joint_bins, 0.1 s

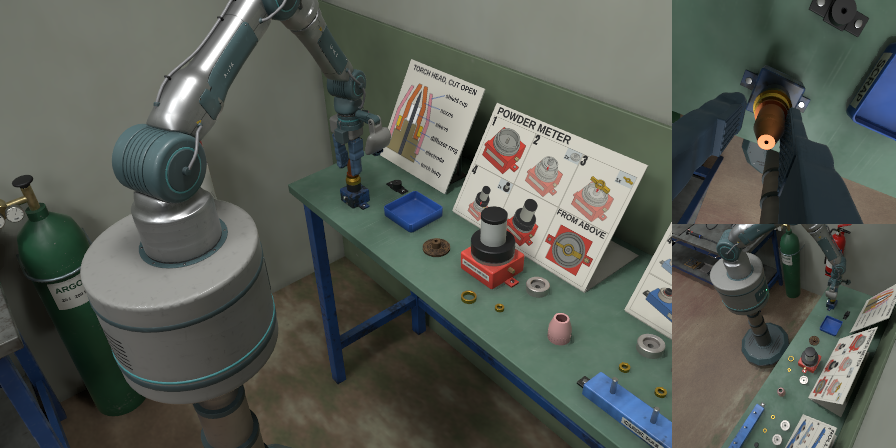R joints -15 56 92 0 33 -167, 605 159 109, 0 0 -100, 4 -100 0, 35. Torso joints 411. Camera -317 -992 1006, 47 65 -59, 76 -64 -11

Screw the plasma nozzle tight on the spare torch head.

128 128 128 128 128 128 9 128
